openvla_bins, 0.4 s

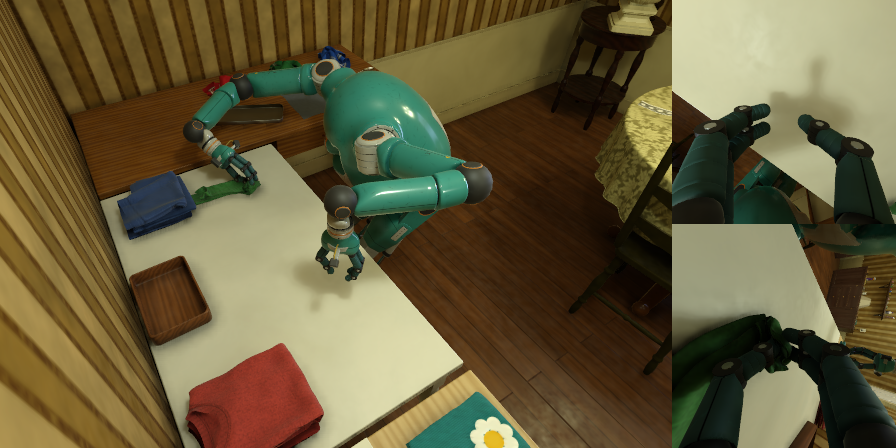R -280 -145 1444, 75 65 14, 50 -41 -77, 0, tips 0 -9 146, 12 6 148, -12 7 148. L 10 117 1095, 0 70 72, -97 -17 18, 30, tips 0 24 146, 12 -23 146, -12 -23 147. Base. Camera 958, -1 -71 -71

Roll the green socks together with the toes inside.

118 125 132 129 127 129 0 128 128 128 128 128 128 128 128 128 128 128 128 128 128 128 61 128 128 128 128 128 128 128 128 128 128 128 128
